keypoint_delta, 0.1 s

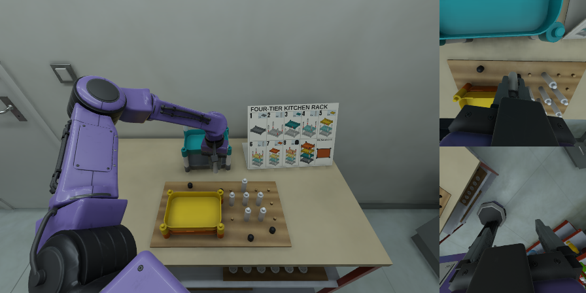R 556 259 -104, 0 100 0, 79 0 -61, 94. L -17 598 519, 1 100 0, 99 -1 -16, 21. Base. Head 38 44. Camera 734, 0 69 72, 100 0 0

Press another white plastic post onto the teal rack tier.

R500500500 L449458531477501504518500497 B500500500 E499500
